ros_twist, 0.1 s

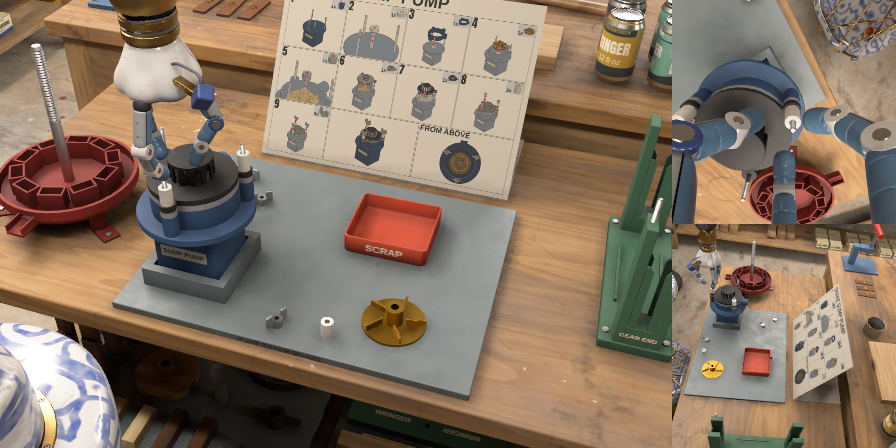R 407 -44 1037, 1 -1 -100, -49 87 -2, 33, tips 0 -25 147, 21 12 146, -21 13 146. Base. Camera -247 -452 1530, 75 24 -62, 31 -95 1

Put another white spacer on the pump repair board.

twist: {linear: {x: 0.004, y: 0.027, z: -0.127}, angular: {x: 0.00, y: 0.00, z: 0.00}}
gripper: {position: 0.034}
thumb: {thumb_x: 0.000, thumb_y: 0.000, thumb_z: 0.000}
index: {index_x: 0.000, index_y: 0.000, index_z: 0.000}
middle: {middle_x: 0.000, middle_y: 0.000, middle_z: 0.000}
cmd_vel: {linear: {x: 0.000, y: 0.000}, angular: {z: 0.00}}
